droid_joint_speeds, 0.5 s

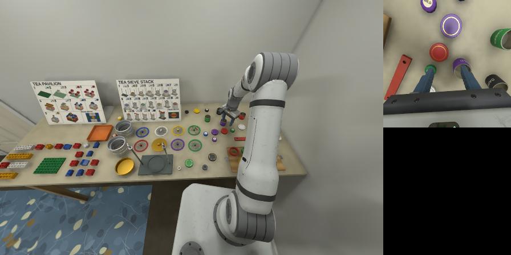R joints 0 40 100 0 40 44, 611 4 72, -1 0 -100, 69 72 -1, 56. Torso joints 485. Base. Head 8 51. Camera -1 161 731, 62 9 -78, 14 -99 0

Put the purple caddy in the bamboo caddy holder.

[-0.04, 0.11, -0.21, 0.00, 0.10, 0.03, 0.49, 0.000, 0.000, 0.000, 0.000, 0.00, 0.00]
